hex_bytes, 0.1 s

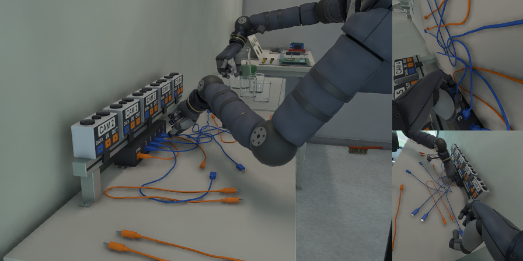R 136 259 1428, 10 99 -14, -75 -1 -66, 16, tips 17 25 106, 17 69 108, 6 44 74, -10 40 66, -21 39 60. L -80 375 1091, -76 64 -7, -16 -28 -95, 0, tips 21 -37 105, 19 -56 107, 7 -45 63, -10 -43 56, -22 -42 51. Base. Camera 397, 0 31 95, 100 -1 0

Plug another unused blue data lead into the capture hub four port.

800800800800800800D69800800800800800800800800800800800800800800800800800800800800800FFF800800800800800800800800800800800800800800800800800800
